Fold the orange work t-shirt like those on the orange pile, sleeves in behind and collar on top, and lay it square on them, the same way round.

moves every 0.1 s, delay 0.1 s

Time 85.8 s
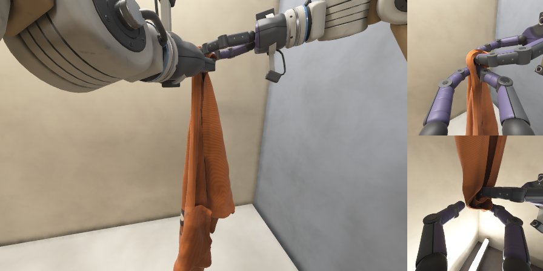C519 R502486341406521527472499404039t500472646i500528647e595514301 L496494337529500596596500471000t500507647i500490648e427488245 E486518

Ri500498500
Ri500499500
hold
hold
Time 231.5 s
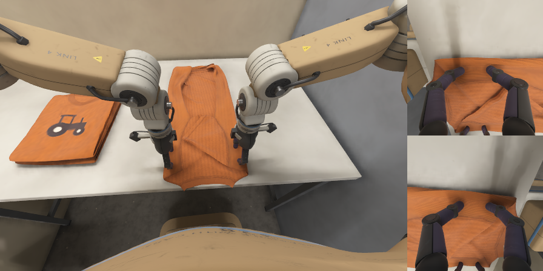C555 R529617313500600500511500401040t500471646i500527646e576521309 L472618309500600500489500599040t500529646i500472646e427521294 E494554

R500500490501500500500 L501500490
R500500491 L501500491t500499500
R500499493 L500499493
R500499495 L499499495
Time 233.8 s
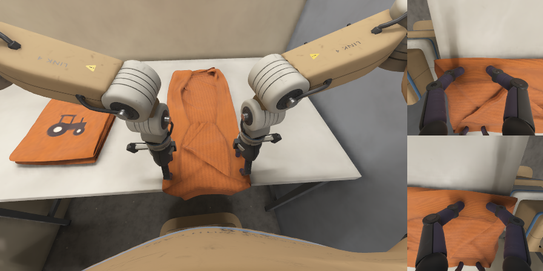C555 R530617305500600501510501401040t500472646i500528647e576522309 L473618300500600500489500599040t500529646i500472647e426521294 E494554

R501499487 L500500487
R501500488 L500500488i500498500
R500500490 L501500489
R500499491 L501500491500500501500
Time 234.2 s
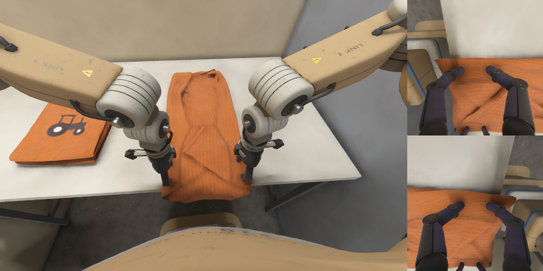C555 R530617300500600500510500401040t500472646i500528647e575522309 L473618296500600500490500599040t500529646i500472647e427521294 E494554

R500499493 L500500493t500499501
R500500496t500500499
R500500498
hold
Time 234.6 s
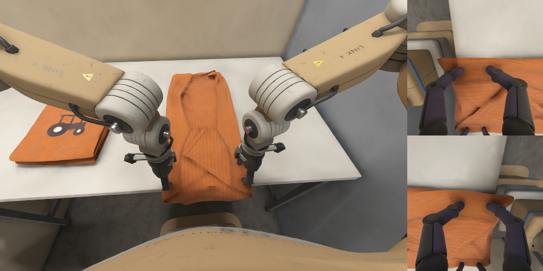C555 R530617297500600500510500401040t500472646i500528646e574522310 L473618293499600500489500599040t500528647i500472646e428521294 E494554

hold
Ri500499500 L500500498i500499501
Rt500504500i500492499 Lt500500499
Rt500508499i500486497
Rt500510498i500485496
Ri500490497
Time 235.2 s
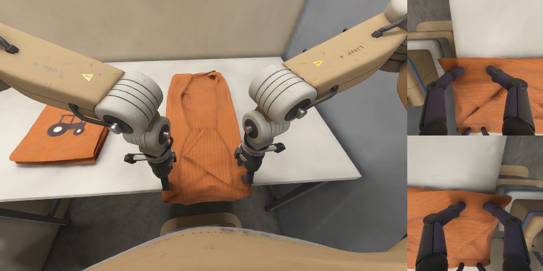C555 R531617297501600500510500401027t500476645i500519645e575522310 L473618293499600500489500599040t500529646i500472647e428521294 E494554

Rt500504500i500497500
Rt500501501i500501502
Rt500499501i500503502
hold
Rt500500501i500502501
Rt500499501
Ri500502501
Ri500501501 Li500498500
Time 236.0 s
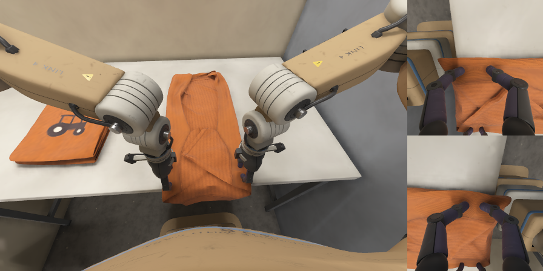C555 R531617297501600500510500401019t500481645i500517646e575522310 L473618293499600500489500599040t500529646i500472646e428521294 E494554

hold
Lt500499500
hold
R500498499 L500499499i500498501
R500495500 L499495500
R500490501 L499491501
R500486503500499500500 L499486502
R500482505 L498482504501501499500t500501500i500501499
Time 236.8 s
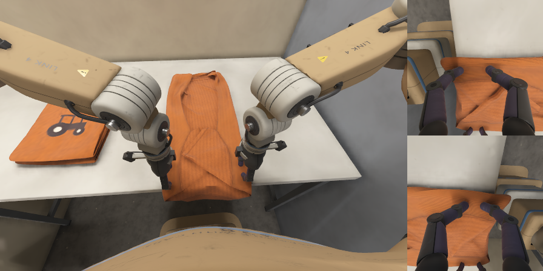C555 R531615298501600500510500401020t500480645i500517646e575521309 L473615293499600500489500599041t500528646i500470647e427520294 E494554

R500479508502498500500t500491501i500511501 L497479508502502500500
R499478513504496500500t500493501i500510501 L496478513503504500500t500503500i500499499
R498478518505494500500t500491500i500511500 L496478518505505501500t500502500i500499500
R498479523506493500500 L495478522507507502500
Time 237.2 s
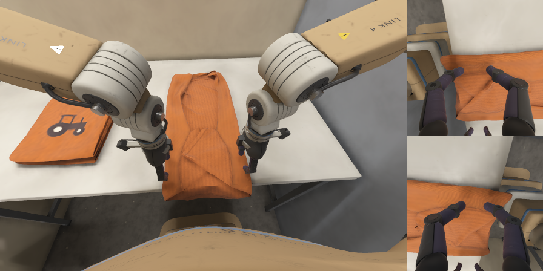C555 R531607303500600504515503401035t500473646i500525647e577515307 L472607298500600503494497600042t500530646i500471646e425514292 E494554

R497479528508491500500e500482493 L495479526508509502500
R497480530510490500500t500499500e497477490 L494480529509510502500
R496481532511490500500e497480491 L493481530510511502500
R496482532511489500500 L493481531511511503500
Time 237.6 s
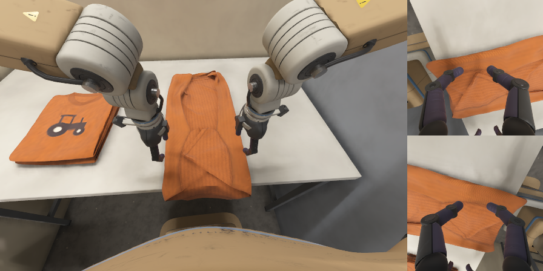C555 R529598316499599516528515405044t500469646i500530646e578506304 L469598310498599516507485599044t500530646i500470646e424507289 E494554

R496482533511489500500 L493481532511511503500
R497482534511489500500 L494481532511511503500
R497482533511489499500 L494482531511511502500
R496482532511489499500 L493482530511511503500e496492495
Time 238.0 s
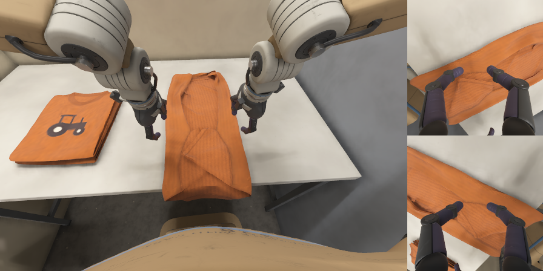C555 R528591331495595530543529414044t500469646i500530646e578502302 L467591324498595531524471593044t500530646i500470646e422503287 E494554

R496484530511489499500 L493484528510511503500e497493496
R497486528510488498500t500501500i500499500 L495486527509511504500t500499500i500501500
R497488525509488496500t500506499i500491498 L495489525508512505500t500494499i500509498
R497491522508488496500t500501500i500498500 L496491522507512506500t500499500i500502500
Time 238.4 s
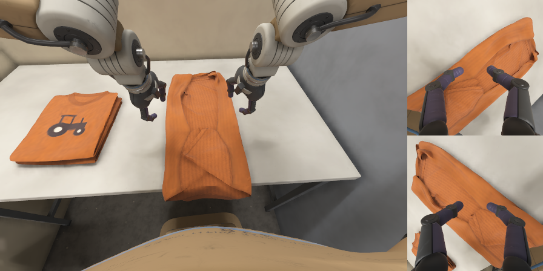C555 R526585344492590542557539428043t500470646i500529646e579501301 L464585337499590543541461583043t500530646i500471646e421500285 E494554

R497493520508487495500t500508498i500488497 L496492520506512507500t500492499i500511498
R498494519507487494500t500499501i500503501 L497494518506513508500t500502501i500497501
R497495517507488493500 L496495517505513508500
R497496517507487492500t500496501 L496495517505513508500
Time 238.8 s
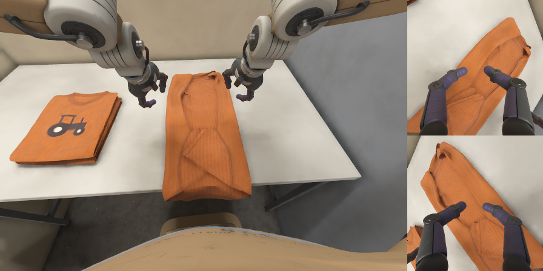C555 R525582353491586550573540444032t500474646i500523645e578501301 L462583346498586551560460570033t500526646i500476646e421500285 E494554

R497496517506487493500 L496496517505512508500
R498495517506487493500 L496496517505512509500
R498496517507487493500 L497496517505513509500
R498496517507488493500 L497495517505513508500
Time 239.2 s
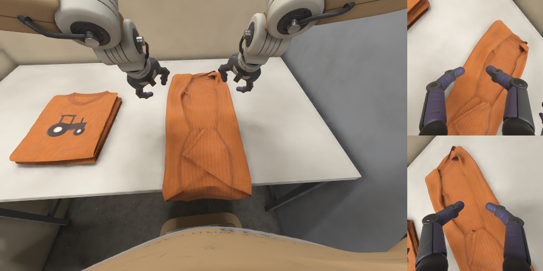C555 R524581361490583556586535463040t500471646i500528646e576501301 L461581355497582557576465555040t500529646i500472647e423500285 E494554

R498496517507488493500 L496496517505512508500
R498496517507487492500 L496496517505513509500
R498496516506487493500 L497496517505513508500
R498495517506487493500 L496495517505513508500e496509504
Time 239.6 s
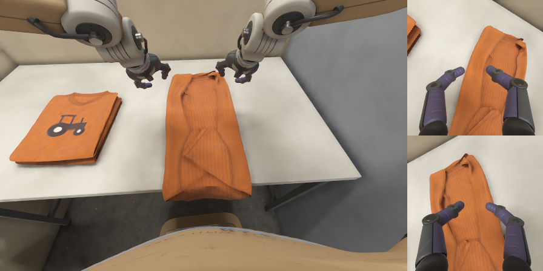C555 R523580369488578561594528483040t500471646i500528646e574502302 L459580362499578562589472537040t500529646i500472647e423501286 E494554

R498495518507487493500e501509504 L496495517505513508500e495510505
R497496517507487493500e502512506 L496496517505513508500e495511505
R498496517507488493500e501510505 L496496517506512509500e495511505
R498496517506487493500e500508504 L496496517506512509500e496511505
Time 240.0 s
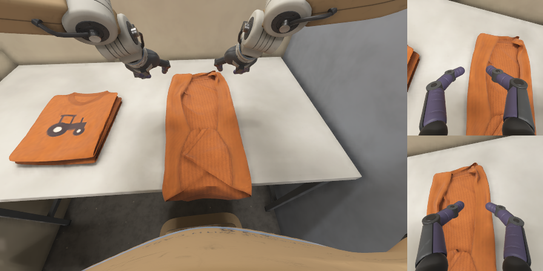C555 R522578377484574566598518503040t500471646i500528646e575504303 L458578370502574567597482518040t500529646i500472647e421503287 E494554

R498495517506487493500e501510504 L496495517505512508500e495511505
R498495516506488493500e502512505 L496496516504512507500e494512504
R498496513506490494500 L497497513504511507500e496510504
R499496511505491495500 L497496511504509506500e497509504
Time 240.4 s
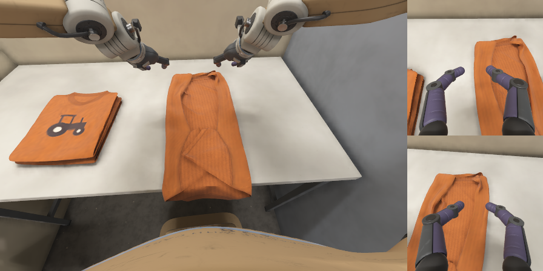C555 R521577385480570569597507521040t500471646i500528646e576508304 L456577378505570571600493500040t500529646i500472647e419507288 E494554

R499497508504493496500 L497497508503507505500e497509503
R499498506503495497500e500509503 L498498506502505503500e498509503
Le500507503
hold
